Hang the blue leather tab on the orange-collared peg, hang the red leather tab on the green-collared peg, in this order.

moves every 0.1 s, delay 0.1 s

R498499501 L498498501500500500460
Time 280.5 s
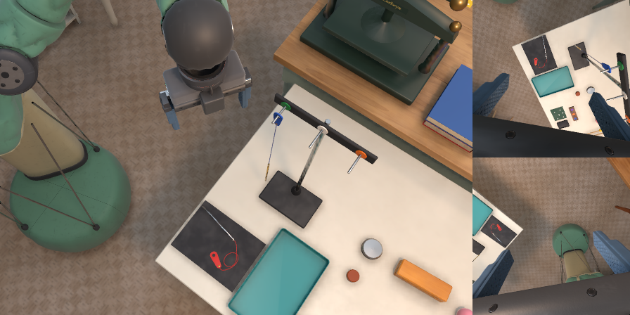C569 R393649223500600500406500466110e272616258 L490666330500600500594500534110e455633450

L499499501501500499460
L500500501502501498460
L501503502504502497460
L502505503506503496476
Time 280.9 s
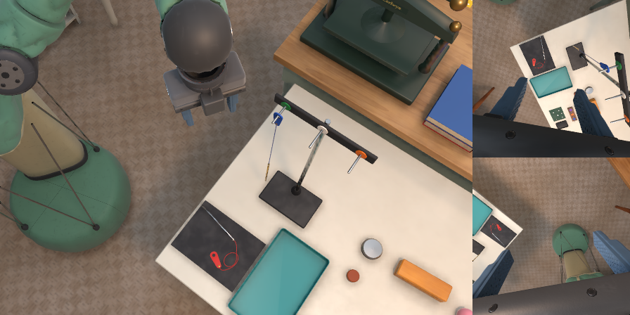C569 R393649223500600500406500466110e272616258 L491667330502600502594498533054e455632450

L504507503510504494500
L506509504512505491500
L508512504515506490500
L510514505518507489500
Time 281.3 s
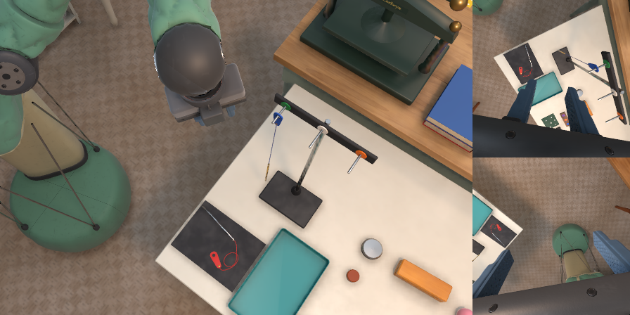C569 R393649223500600500406500466110e272616258 L494671331512598516595484526040e454628445

L512516505521508488500
L513517505523510488500e495476460
L513517505524510489500
L513517505524511491500
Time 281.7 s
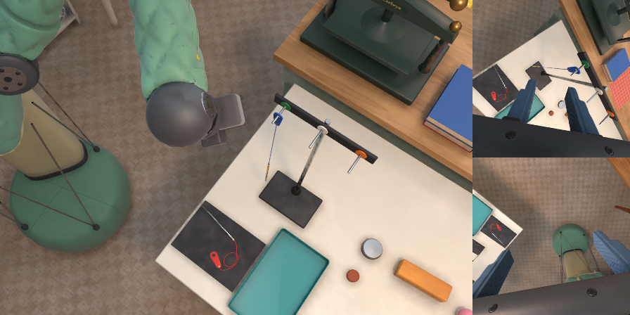C569 R393649223500600500406500466110e273616258 L499678333530586542593464506040e451619434

L513517504524512494500
L513518505524513497500
L513519504524513500500
L512519503524513502500
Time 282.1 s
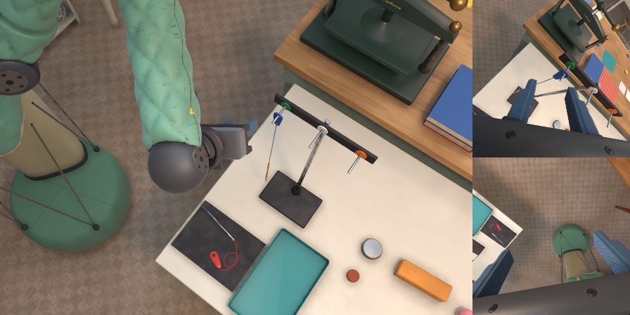C569 R393649223500600500406500466110e273616258 L506686334544565562589461477040e450613420

L512518502523512504500
L511517502522512506500e508499460
L509515502520510507500
L507513502517508507500
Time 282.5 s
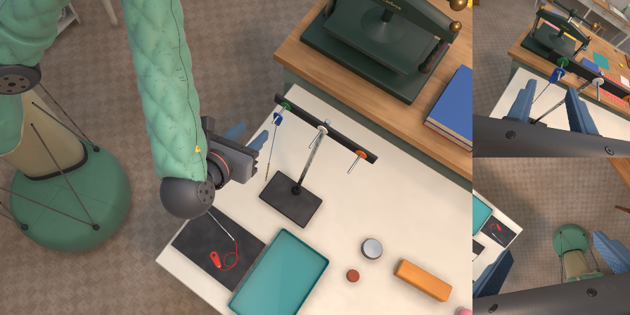C569 R393649223500600500406500466110e272616258 L511695335552546572585480452040e452611407

L506511501514506506500
L505508502512505504500
L503505501509503503500
L501503501505502502500
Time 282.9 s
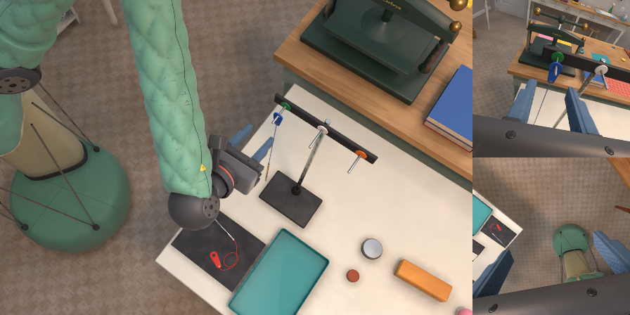C569 R393649223500600500406500466110e272615258 L514699335555536575582497442040e453611398

L500501501503501501500
hold
hold
hold
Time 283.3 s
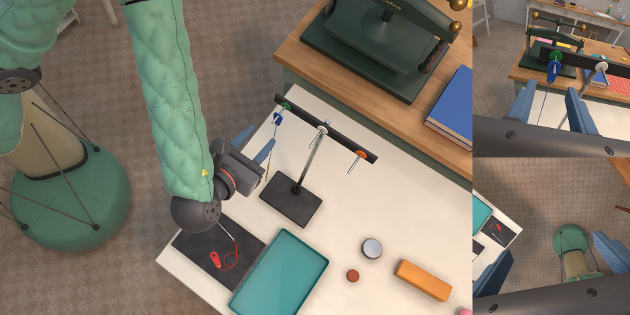C569 R393649223500600500406500466110e272615258 L515700335555534576581500441040e453611396

hold
L498498501
L497496501
hold
L497497501
hold
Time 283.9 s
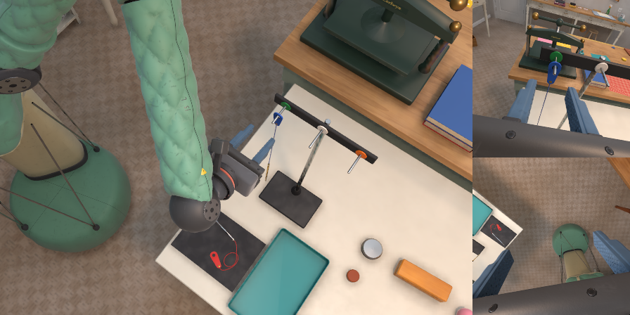C569 R393649223500600500406500466110e272615258 L514700335555534576581500441040e453611396

hold
L500498503500500500496
L502499505
L505500509
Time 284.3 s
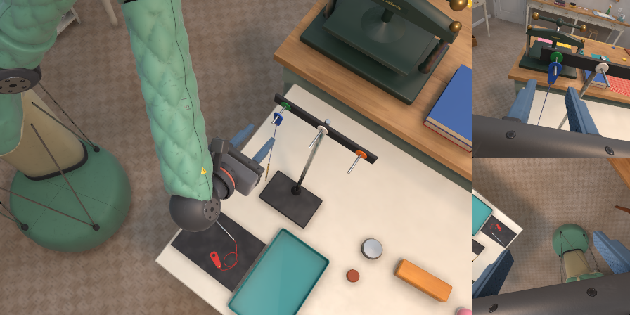C569 R393649223500600500406500466110e272615258 L515700336555534576581500441038e453611396

L508500512499501500500
L511500515
L513500517500500500500
R498498501 L512500517
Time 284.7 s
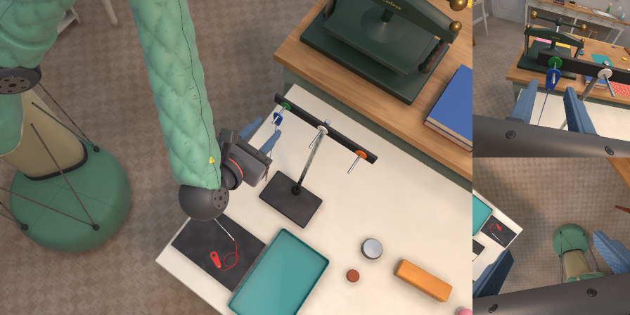C569 R393649223500600500406500466110e272615258 L519701341556534576581500441036e454612401

L510499515
L507499512
L504498509
L502498506
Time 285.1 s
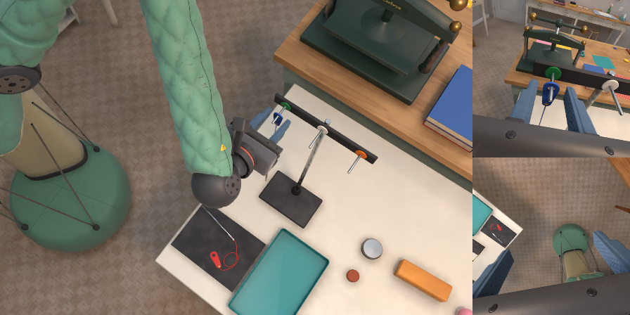C569 R393649223500600500406500466110e272616258 L524702346555534576581500441036e454613405

L500498504
hold
hold
L499498501500500500482
hold
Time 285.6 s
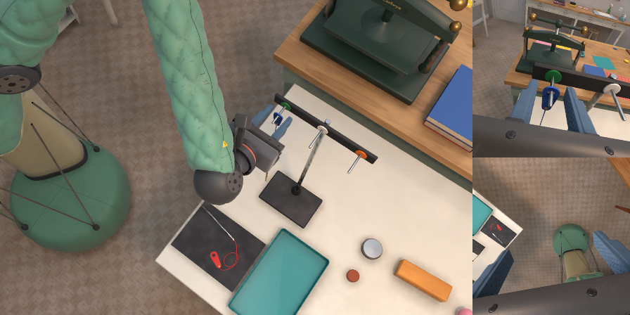C569 R393649223500600500406500466110e272615258 L524702347555534576581500441036e454613406

hold
hold
hold
hold
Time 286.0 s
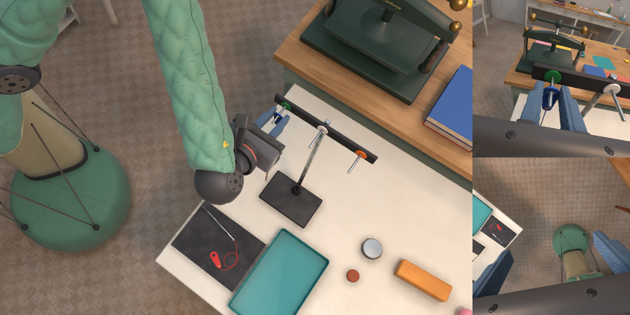C569 R393649223500600500406500466110e272615258 L524702347555534576581500441021e454613406

hold
hold
hold
L498496501500500499492
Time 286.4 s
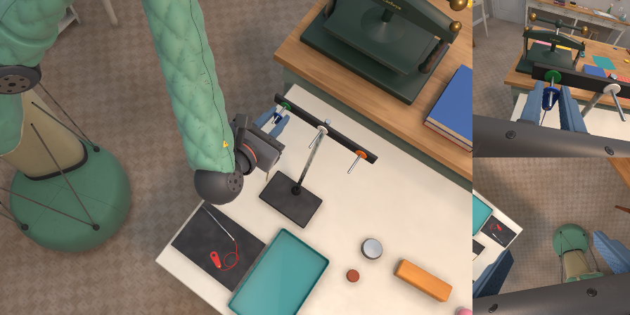C569 R393649223500600500406500466110e272615258 L524702347555534576581500441021e454613406

hold
L497496499
L496497498
L494498496
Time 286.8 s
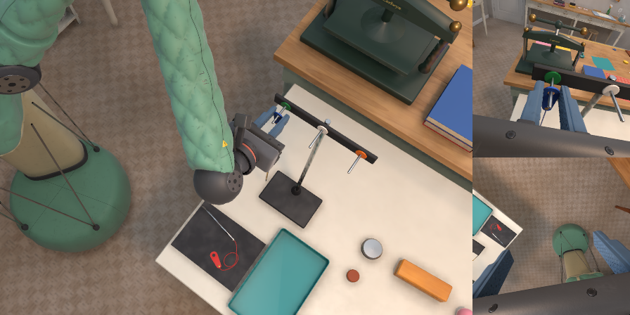C569 R393649223500600500406500466110e272615258 L524701347556534576581500441021e454613406

L493498495
L493498493
L493498493
L493498494
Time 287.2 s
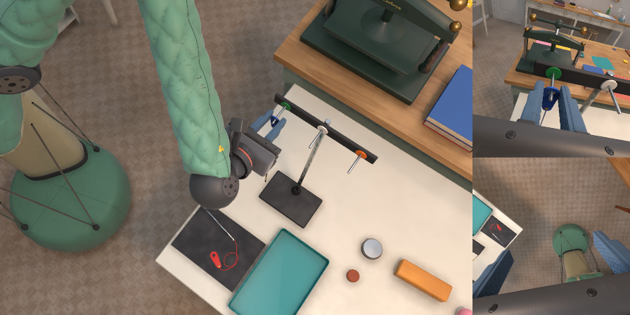C569 R393649223500600500406500466110e272616258 L522701345556534576581500441021e454613404

L493498494e503502485
L494498493e503502484
L495498492e505503484
L499497490e507504483
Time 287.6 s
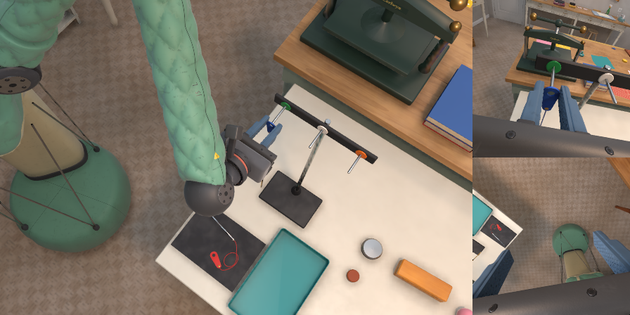C569 R393649223500600500406500466110e272616258 L520701342556534576581500441021e454612401

L502498488
L507498486
L512498485
L517498484
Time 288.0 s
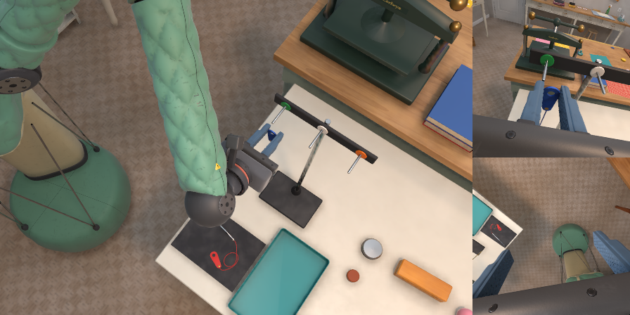C569 R393649223500600500406500466110e273616258 L522701337555534576581500441021e455613397

L521498483
L524498481
L526498481
L527498481
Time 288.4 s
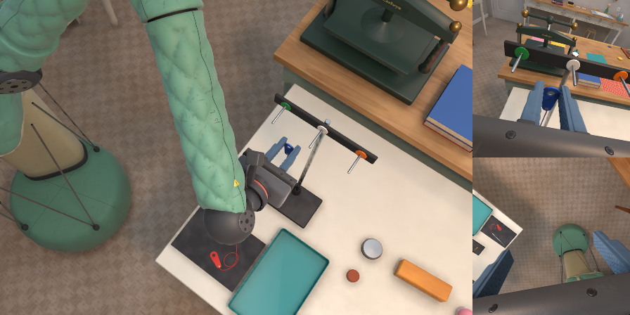C569 R393649223500600500406500466110e272616258 L531701329555534576581500441021e459616389

L527497480
L525497480e510514467
L525498481e510514467
L521497483e509514470
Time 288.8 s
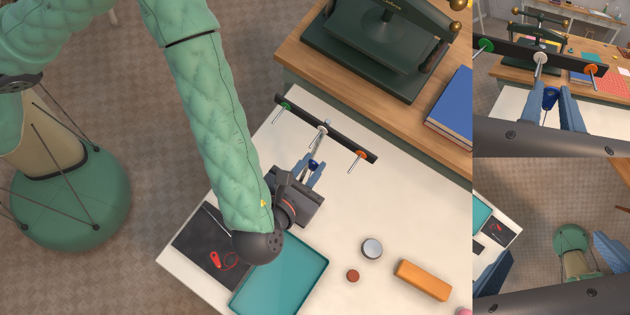C569 R393649223500600500406500466110e272616258 L542701321555534576581500442021e463620380

L518497487e509514474
L514498490
L511498492
L507498494
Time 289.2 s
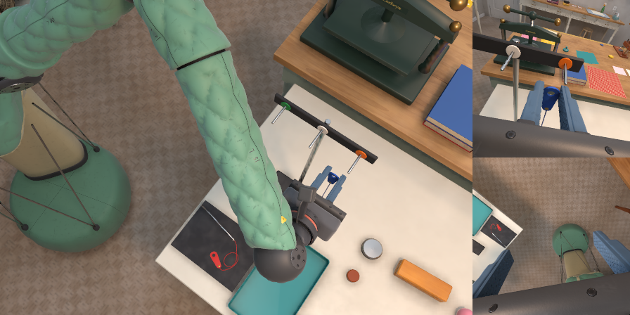C569 R393649223500600500406500466110e272615258 L551701314555534576581500441021e465624373

L504497496
hold
hold
hold
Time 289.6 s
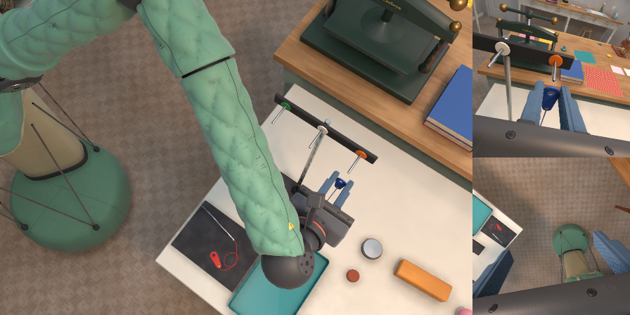C569 R393649223500600500406500466110e272615258 L554701312556534576581500441021e465625371

hold
hold
L499498501
hold
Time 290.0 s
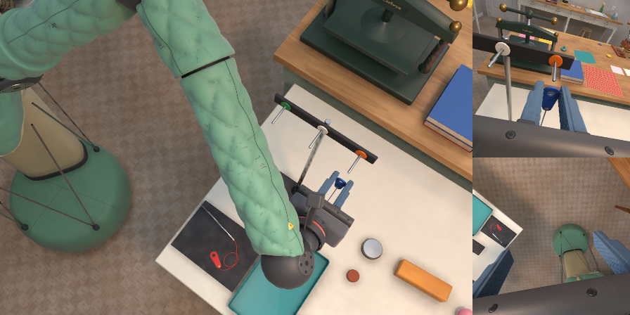C569 R393649223500600500406500466110e272615258 L554701312556534576581500441021e465625371

hold
L499497502
L500497503
L503497505
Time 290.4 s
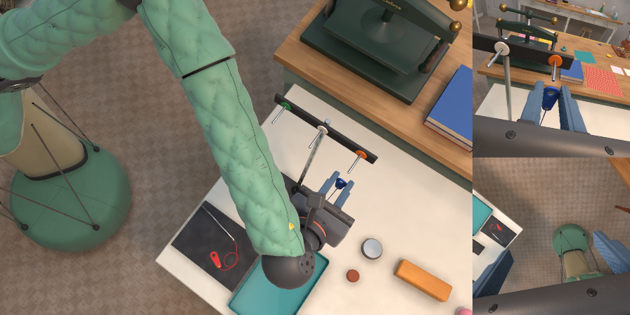C569 R393649223500600500406500466110e272615258 L554701312556534576581500441021e466625371

L505498507
L505498508
L504498508
L504497508
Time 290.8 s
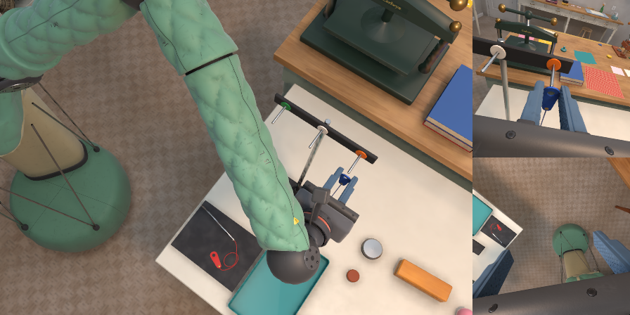C569 R393649223500600500406500466110e272615258 L556701315555534576581500441021e466626372

L504497508
L503497509
L503498509
L504498509
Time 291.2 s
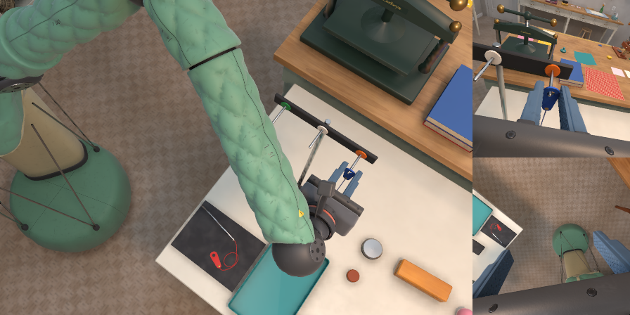C569 R393649223500600500406500466110e272615258 L558701318556534576581500441021e467626375

L505498509
L503498507
L502499506
L500499504
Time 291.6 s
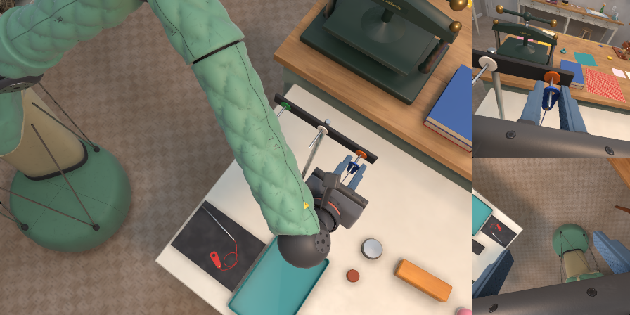C569 R393649223500600500406500466110e272615258 L561701321556534576581500441021e468626377

hold
hold
hold
hold
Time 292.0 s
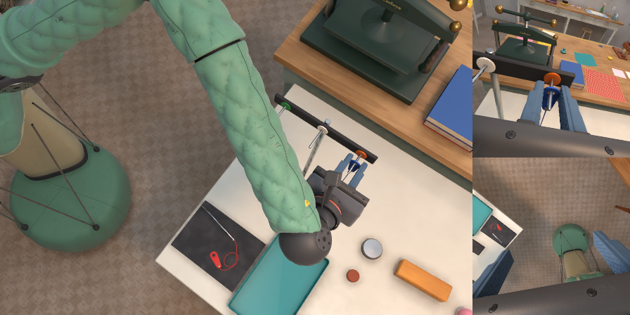C569 R393649223500600500406500466110e272615258 L561701322556534576581500441021e468626377

hold
hold
hold
hold
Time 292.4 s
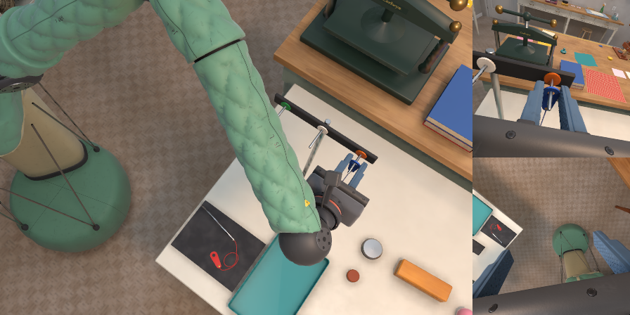C569 R393649223500600500406500466110e272615258 L561701322556534576581500441021e468626377

hold
hold
hold
hold
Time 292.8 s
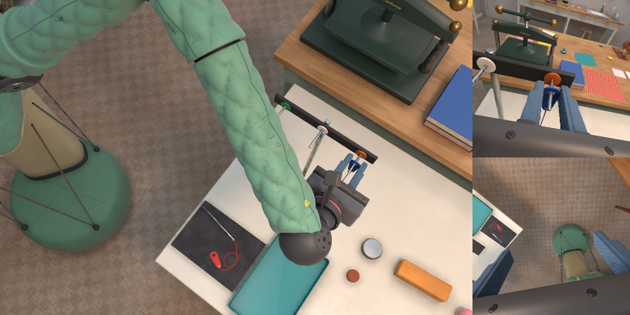C569 R393649223500600500406500466110e272615258 L561701322556534576581500441021e468626377

hold
hold
hold
hold
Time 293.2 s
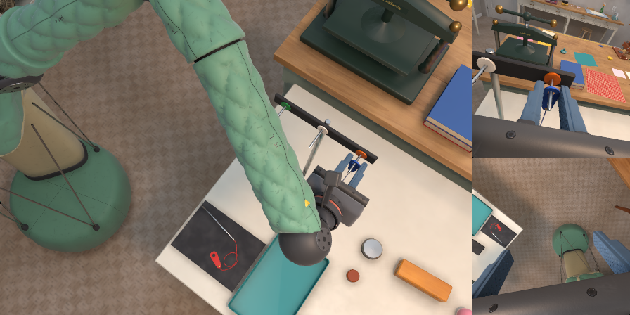C569 R393649223500600500406500466110e272615258 L561701322556534576581500441021e468626377

hold
L498498501500500501519
L498498500
L497498498
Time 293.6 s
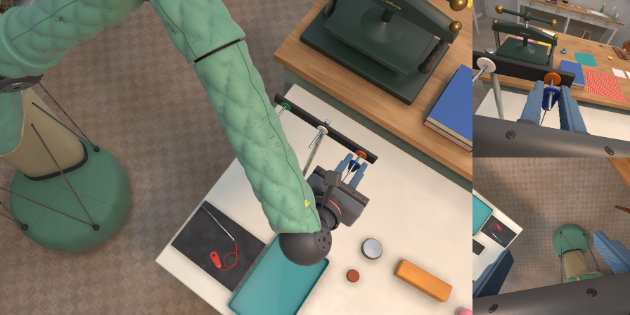C569 R393649223500600500406500466110e272615258 L561701322555534576581500441022e468626377

L494498496
L491498491
L488498487
L484501484498500499500e500505478
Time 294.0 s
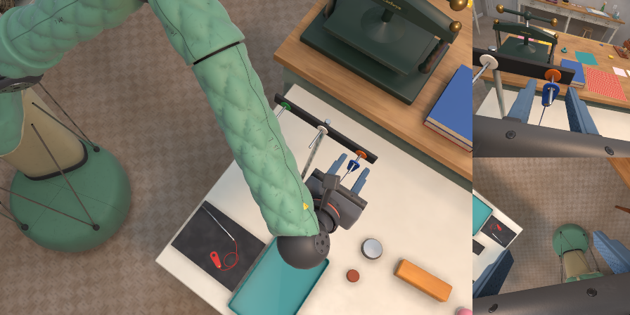C569 R393649223500600500406500466110e272615258 L560701319555534576581501441040e468626376

L480506482496499499500e501506479
L476512481494498500500e504508481
L474518481492498500500e507511483
L472525482489497500500e509514487
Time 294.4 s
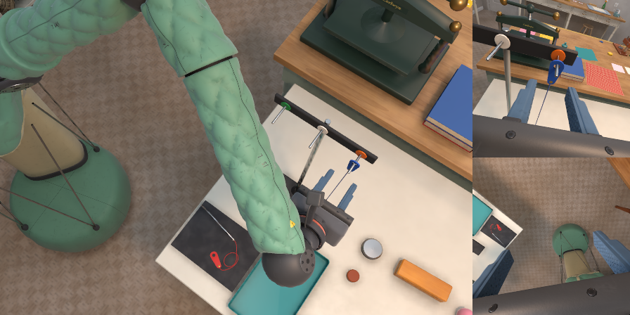C569 R393649223500600500406500466110e272615258 L553704312555537575581497442040e467626372

L470531484486496499500e511516490
L468538487484494499500
L467544490482493500500
L468548493480492501500
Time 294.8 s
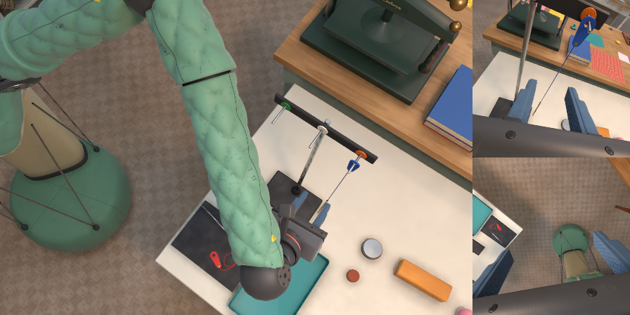C569 R393649223500600500406500466110e272615258 L541718304551550570584486448040e470630372

L469549495479491501500
L468552496479490501500
L468552495480489501512e519528505
L467552494480488502500e518529504
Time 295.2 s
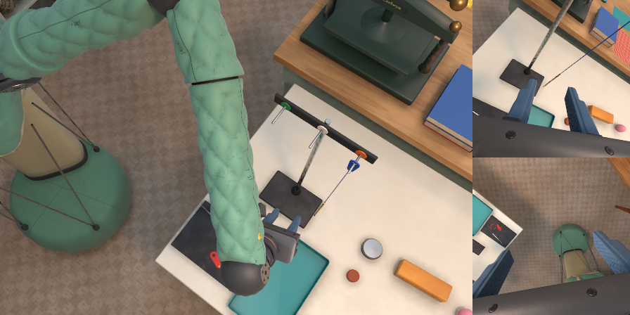C569 R393649223500600500406500466110e272615258 L529738301543568559590474464040e478639378

L467551494480488503500e518530506
L467551494480487504500
L467551494481487504500
L468550495482487504500
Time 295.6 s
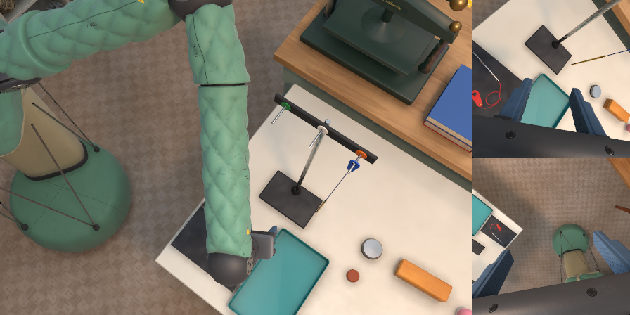C569 R393649222500600500406500466110e272616258 L516760298532584544595470488052e484649384

L469550495482486505500
L468550494482486506500
L468549494483486507500
L469547494484486507500
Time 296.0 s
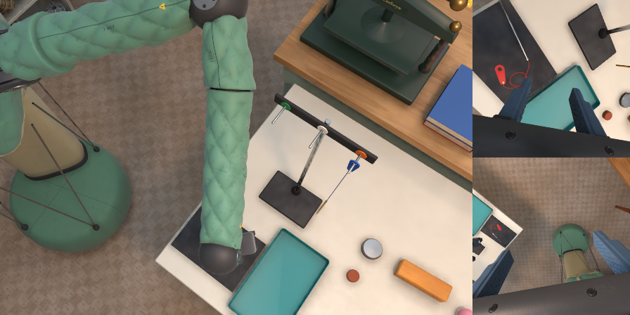C569 R393649223500600500406500466110e272616258 L503782296519594527596476514052e491663390

L471544495486487507500
L475537496488489506500
L478532497490490506500
L483524497491492505500
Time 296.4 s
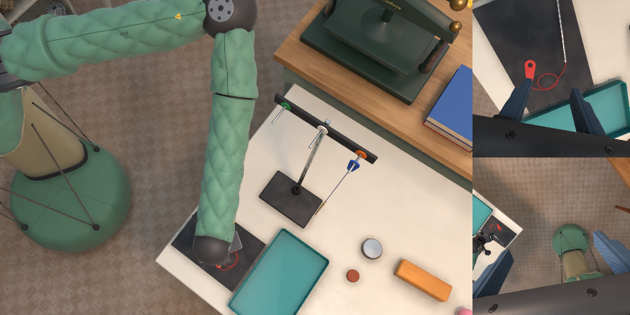C569 R393649223500600500406500466110e272616258 L491800293507599511593490535052e495676394

L486520498493493504500
L490512499496496502500
L493507500497498502500
L496502500498499501500
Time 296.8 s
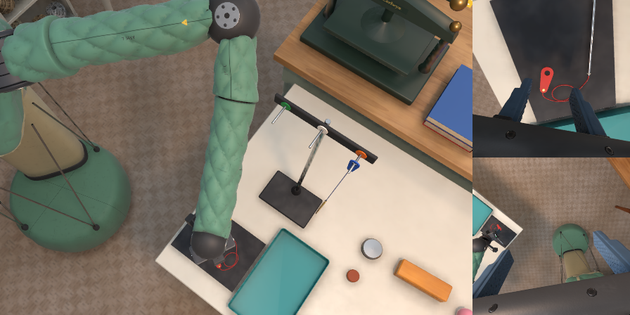C569 R393649223500600500406500466110e272616258 L486809292501600502589499545052e497682395

hold
hold
hold
hold
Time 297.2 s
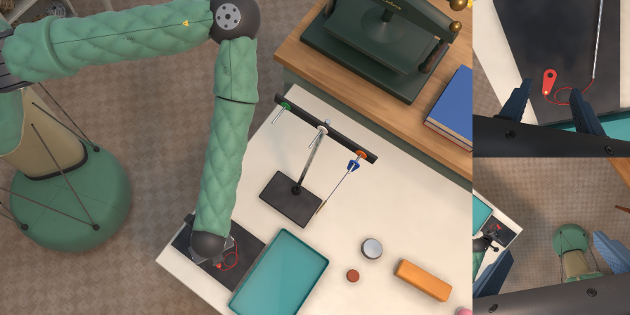C569 R393649223500600500406500466110e272616258 L485811291500600500589500546052e497683396

hold
L498500501500500500476
L498503501
L498508501
